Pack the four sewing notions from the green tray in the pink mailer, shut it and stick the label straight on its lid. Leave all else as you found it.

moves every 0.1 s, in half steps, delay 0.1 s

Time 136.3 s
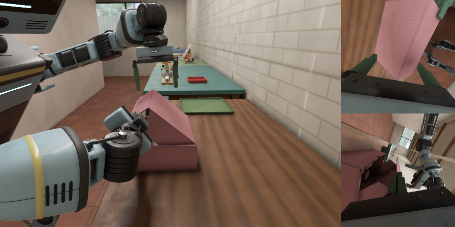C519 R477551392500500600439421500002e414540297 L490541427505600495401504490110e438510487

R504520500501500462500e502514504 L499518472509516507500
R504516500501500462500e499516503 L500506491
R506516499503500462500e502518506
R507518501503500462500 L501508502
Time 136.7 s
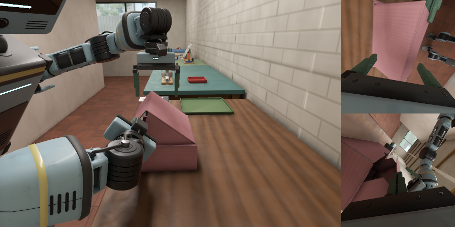C519 R478555392500500600419441500002e414544298 L490544422500600500400500500110e438511475

R504520500503502462500 L500536500e505514515
R503522501503502462500 L500562500500500500480e506526524
R503524501503500462500 L500566500
R504522500502500464500 L500556500500500500460
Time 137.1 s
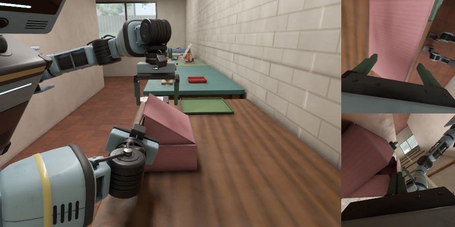C519 R479560392500501600406467500002e414548299 L490553422500600500400500500100e439514478

R503512501501500478500 L500542500500500500473
L501532502
hold
L503520503
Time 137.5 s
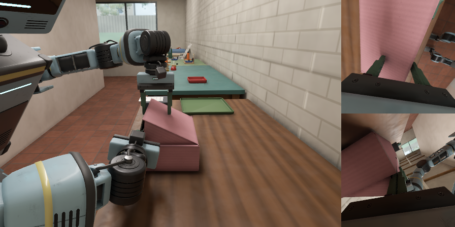C519 R480564392502502600402478503002e414551299 L489559422500600500400500500069e440519480

hold
L503520503501498502500
hold
R496488502 L503518503501498502493
R505490502505498496500
R512492502504500494500
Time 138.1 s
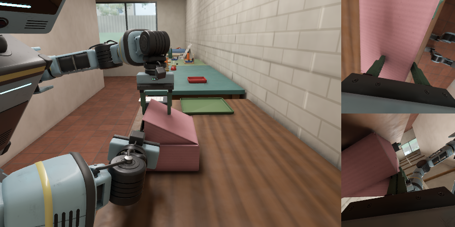C519 R481564392502502600402479503002e414551299 L489559422501600500400501500068e440519480

R510492502505500496500 L503516501
L501516502502500504504
hold
hold
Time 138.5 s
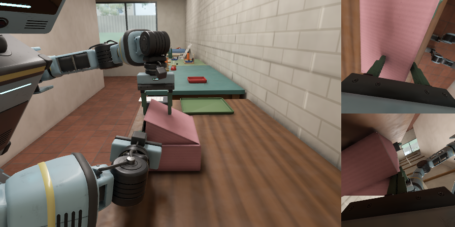C519 R482564391503502600402481503002e415551300 L490559422502600500400502499067e440519480

R503496503504500494500 L499518503
R505504502505500491500 L499520503
R503510503504500489500 L499522503
R500512504503500488500 L499520503
R497510503 L499518503
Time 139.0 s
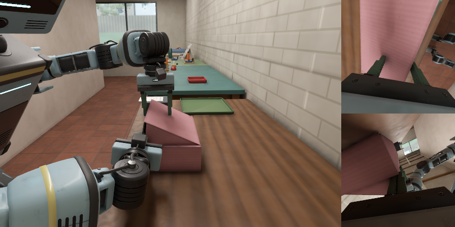C519 R482566392503501600401485503002e415553301 L490560422503600500400503499067e440519481

R494506502
R494504502 L498514501499500507500
hold
hold
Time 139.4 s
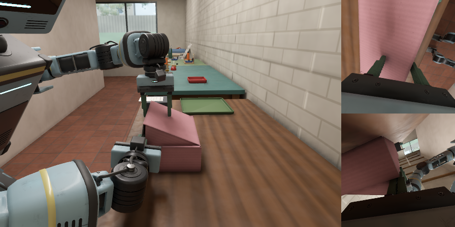C519 R482567392504500600401488504002e414554301 L490561422503600500400503500066e440520481

R494502502
R494500501502496499510
R492500501
R494500496 L500514500
R498500475
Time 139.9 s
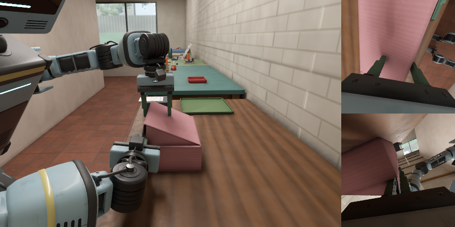C519 R481567392503500600401488503012e414554301 L490561422503600500400503500066e440520481

R497498449500500500500
R499494413
R498490400e472480466
R500494435
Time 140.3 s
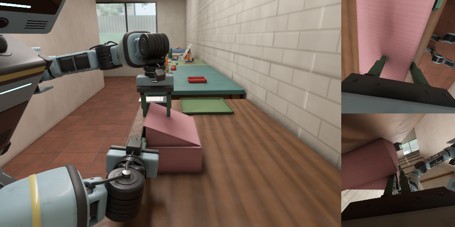C519 R480566383503500600401489503012e411553297 L490561422502600500400502501064e440520480

R500498480
hold
hold
hold
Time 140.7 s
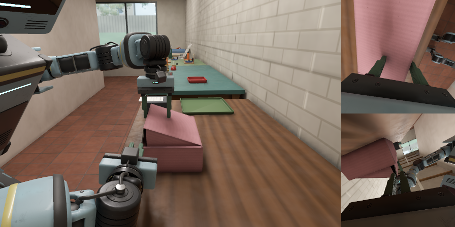C519 R480565374503500600401489503012e408551294 L490562422501600500400501500063e440520480

hold
R503504501
hold
R503502501
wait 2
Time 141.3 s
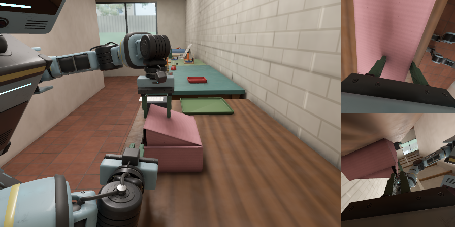C519 R481565374503500600401489503012e409551294 L490562422501600500400501500063e440520480

L486508504501498502539
L474512505
L473518503
L479524502
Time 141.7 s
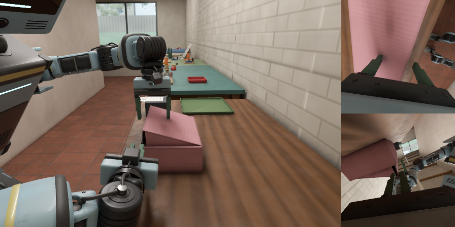C519 R481565374503500600401489503012e409551294 L486563422501600500400501500090e440521483

L485526500
L491528500
L494524501e503506501
L496522500
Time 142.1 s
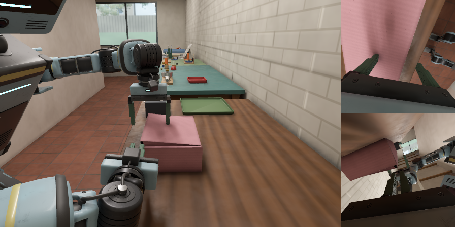C519 R481565374503500600401489503012e409551294 L484568422501600500400501499102e441524486

L496518500
L497516499
L498510501
hold
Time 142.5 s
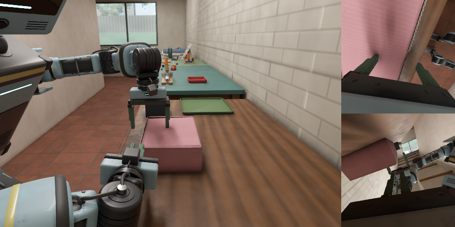C519 R481565374503500600401489503012e409552294 L484571422502600500400502499102e441525487

hold
R509486507483502501488 L494470520501500502500
R518470512468504501500 L488436542501500497460
R522462515461504501500 L482432569499500487460
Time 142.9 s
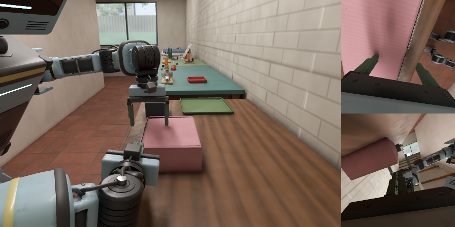C519 R482563375504508600401489505000e409550294 L483567425503600500400503500102e440524488

R522468515461504501500 L476458585498500481460e477474604
R526470515461504501500 L476482595499500478460e467486615
R528474514461506501500 L476496600500500476460e462498613
R531478517461506501500 L476502600500500476500e452506610
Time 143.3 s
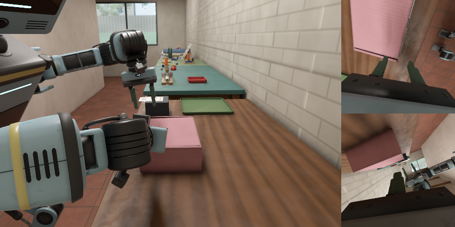C519 R487555378507535593401489511000e413536296 L478559444518598500402518500046e435518509

R534484518461506501500 L474502601500498476500e445510605
R538486518461506501500 L475500598500498476500e435512602
R540490522461504501500 L475502598500500476500e430516594
R543492525461504501500 L475502598500500476500e418516592
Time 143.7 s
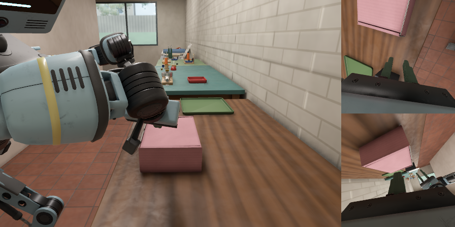C519 R495552383510560579402492518000e420522304 L472559466536593500407536499028e423520533

R546498526461506501500 L473504599500500476500e407518586
R549500527461506501500 L473506599500500476500
R549504527461504501500 L475510598500500476500
R549502527461504501500 L475512598500500476500
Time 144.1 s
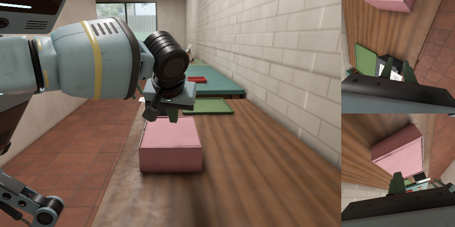C519 R505551388511580558403496524000e429512322 L467560488553585500415553499028e403525552

R545502524466506502500 L475516598500500476500
R529500516478504501500 L474518596500498476500
L475520589501498478500
L484512553501500487500
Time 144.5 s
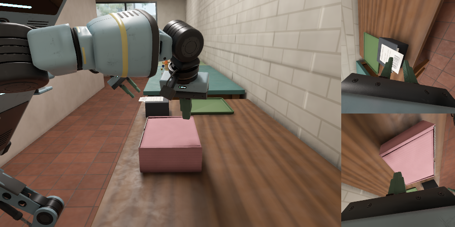C519 R513551393511591541404500527000e435510345 L461564509568573501427568499028e375531564

L495504518
hold
hold
hold
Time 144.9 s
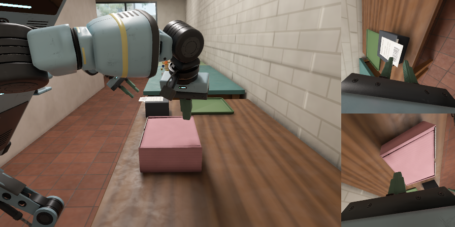C519 R513551392511591541404500527000e435510345 L460565513571571501429571499028e364532565

hold
R498500501
R497498499 L502500499
hold
hold
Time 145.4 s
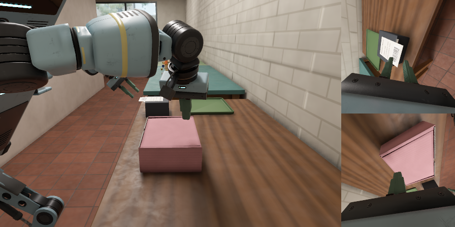C519 R512551392511591541404500527000e435509344 L460565513571571501429571499028e364532565

hold
L513512499
L525524498
L532528497
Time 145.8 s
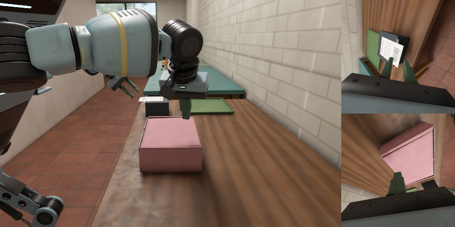C519 R512551392511591541404500527000e435509344 L461566513571571501429571499028e365532565

L531524495
L530516498
L525504498
L515492500
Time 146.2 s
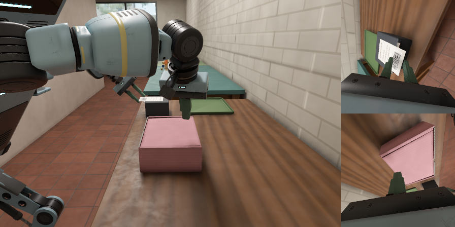C519 R512551392511591541404500527000e435509344 L468571513571571501429571499028e372533564

L509482500500500500472
L507478501
L509480500
L504490500
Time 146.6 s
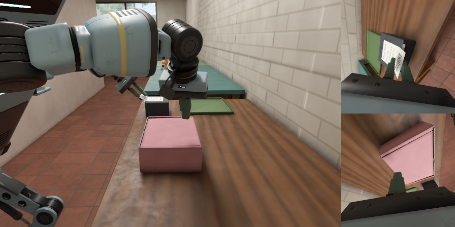C519 R512551392511591541404500527000e435509344 L470568513570571501429570499010e374533564

L500494500
hold
hold
hold
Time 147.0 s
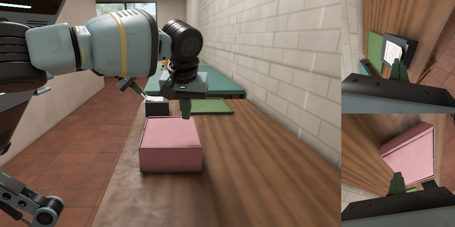C519 R512551392511591541404500527000e435509344 L470566513570571501429570499000e374532564

L500482500
L501460497501500497500
R500500500 L507446486500500485500
L514444472500500474500
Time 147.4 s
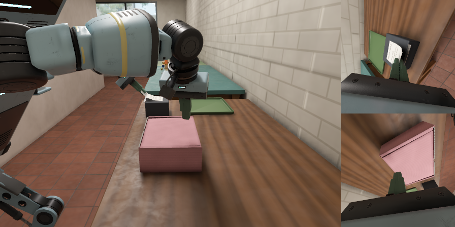C519 R512551392511591541404500527000e435509344 L471562512571570501430571499000e375532564

L517448458500500470500e521492498
L519456444501500471500e539492490
L525474426500500480500e568488481
L526492410500502491500e592490466
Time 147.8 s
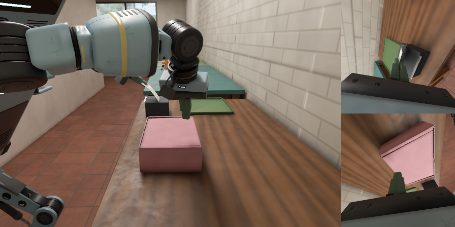C519 R512551392511591541404500527000e435509344 L474551504584554501446584499000e379530563

L528498403500502496500
L527502401
L529500402500500496500
L529502402500502496500
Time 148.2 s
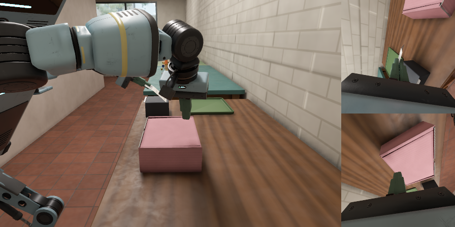C519 R512551392511591541404500527000e435509344 L480550483586550501450586500000e401529553

L528502403498502496500e585492424
L527502401498502496500
L527500401500502496500
L528502403
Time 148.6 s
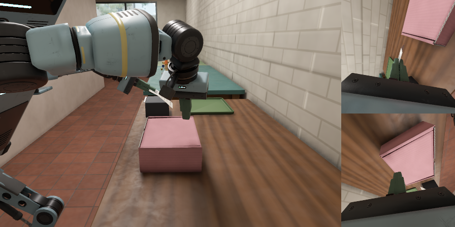C519 R512551392511591541404500527000e435509344 L486550461588547499453588500000e420528537

L528502403500500496500e557496410
L527502401500502496500
L528500403500502496500
L528502403
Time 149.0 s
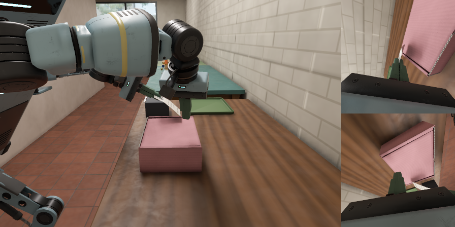C519 R512551392511591541404500527000e435509344 L493550440589545499455589501000e433528517

L527502401498502496500e528500405
L524500409500502496500
L515500443
hold
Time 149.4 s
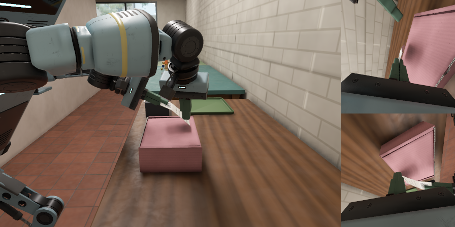C519 R512551392511591541404500527000e435509344 L499550419590543498457590501000e440528497

hold
hold
hold
hold
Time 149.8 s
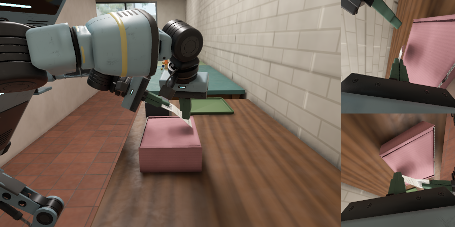C519 R512551392511591541404500527000e435509344 L499551417591542498458591501000e440529494

L490516502
R500502504 L479534502
R498518531 L474544500
R497532558 L476544500
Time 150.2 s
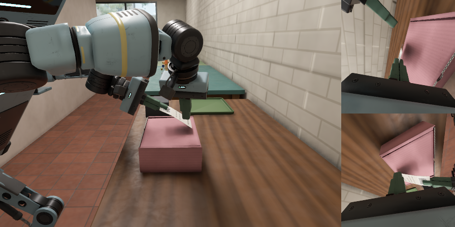C519 R512551393511591541404500527000e435509344 L497554417591542498458591501000e440531495

R496540571 L481544502
R497540569 L487540501e500516500
R497538563 L492534501e500512500
R497538554500498500500 L496526500e499512498
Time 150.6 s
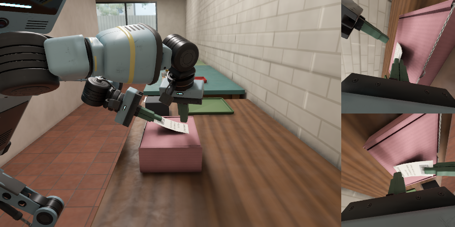C519 R512559406511591541404500527000e437513352 L493564417591542498458591501000e440536495

R499538542 L497516499
R499538529
R500534515
R500528504
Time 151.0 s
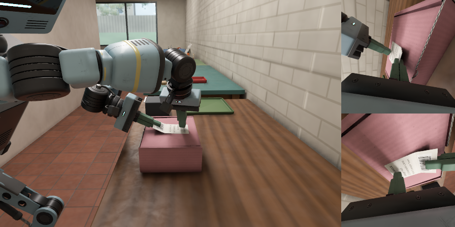C519 R512567416511591541403500526000e438518359 L492568417591542498458591501000e440537495

R501524502
hold
hold
L502498499498500501512
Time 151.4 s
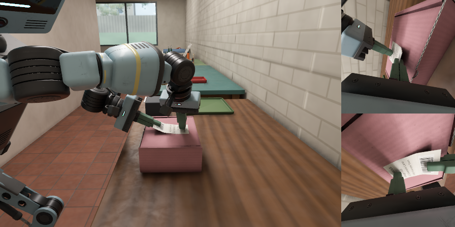C519 R512568416511590541404500526000e438519359 L492567417591542498458591501000e440537495

L502496499
L502496499
R499520503 L498496501
R496502502 L477488503
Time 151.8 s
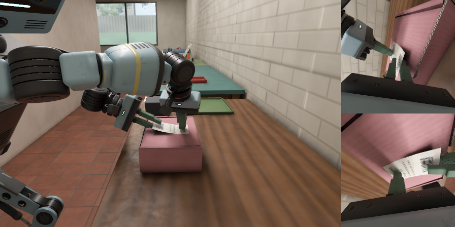C519 R512568416511590541404500526000e438519359 L492567417591542498458591500012e440537495

R490484502 L458478509501500502528
R468480501500500500500e492462462 L462474534501500508500
R445486498 L478478560502500514500e488476558
R451510497 L490482578500500520500e480476579
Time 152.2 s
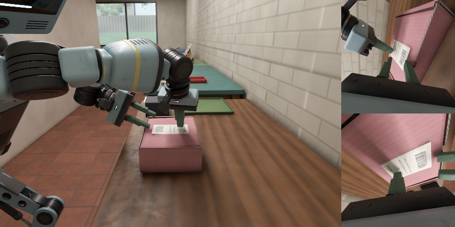C519 R509566417511591541403500526000e437515355 L486563420589545498455589501040e440535498

R478528501 L497482589501500522500e472478586
R496530500 L499484594501500523500e466482587
L499480592501500523500e460480585
R498500501 L499482592500500524500e455480578
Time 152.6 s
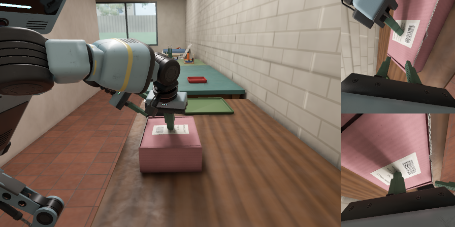C519 R502568416512590541404500527000e436511348 L484559439581558498442582501040e434530517

R494484501 L500482591500500524500e453482573
R472478501 L499488564501500517500e468492547
R445488500 L498494525
R451508497 L499498503
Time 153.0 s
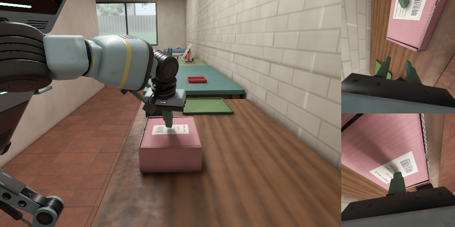C519 R499566417511591541404500526000e435509346 L483555457571570498430571501040e425527532

R475530498
R494530501
R500514500
hold
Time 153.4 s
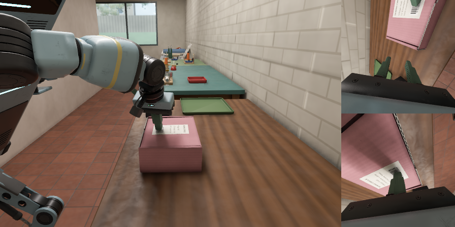C519 R493569417512590541404500527000e433507341 L483555457571571498429571502040e424527532

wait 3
L503502501
hold
L503502501
hold
hold
R497478497498500501540
R491444489
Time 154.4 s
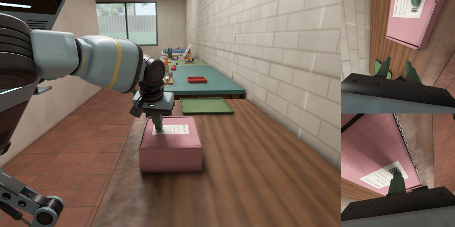C519 R493569417512590541404500527000e433507341 L483555457571571498429571502040e424527532

R480426474
R465436459
R460442452
R459444450
